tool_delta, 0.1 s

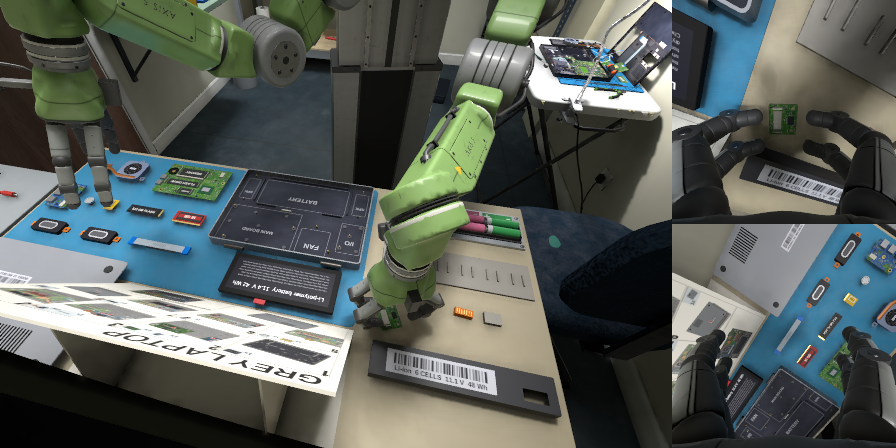R -364 310 368, -20 96 -18, -39 9 92, 126, tips 18 -74 147, 18 74 147, -18 74 147, -18 -74 147. L 96 497 226, 0 100 0, 98 0 20, 42, tips 18 29 130, 18 -29 130, -18 -29 131, -18 29 130. Base. Camera 1337, 0 76 64, 100 -1 0

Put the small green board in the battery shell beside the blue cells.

R500500500i500500500 L500500517501500500499t500501500i500500500m500499500r500500500 B500500500
